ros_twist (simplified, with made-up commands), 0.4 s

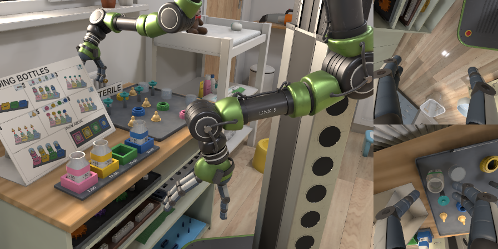R 548 -524 139, 0 0 -100, -75 -66 0, 64, tips 0 -41 145, 12 40 146, -12 40 146. L 258 218 48, 30 0 -95, -95 0 -30, 126, tips 0 75 145, 12 -74 147, -12 -74 147. Base. Camera 429 911 592, -18 -89 -41, -98 17 5

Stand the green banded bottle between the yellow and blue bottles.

right_twist: {linear: {x: 0.001, y: 0.002, z: -0.024}, angular: {x: 0.00, y: 0.00, z: -0.02}}
right_gripper: {position: 0.064}
right_thumb: {thumb_x: 0.000, thumb_y: 0.000, thumb_z: 0.000}
right_index: {index_x: 0.000, index_y: 0.000, index_z: 0.000}
right_middle: {middle_x: 0.000, middle_y: 0.000, middle_z: 0.000}
left_twist: {linear: {x: 0.000, y: 0.000, z: 0.000}, angular: {x: 0.00, y: 0.00, z: 0.00}}
left_gripper: {position: 0.126}
left_thumb: {thumb_x: 0.000, thumb_y: 0.000, thumb_z: 0.000}
left_index: {index_x: 0.000, index_y: 0.000, index_z: 0.000}
left_middle: {middle_x: 0.000, middle_y: 0.000, middle_z: 0.000}
cmd_vel: {linear: {x: 0.000, y: 0.000}, angular: {z: 0.000}}
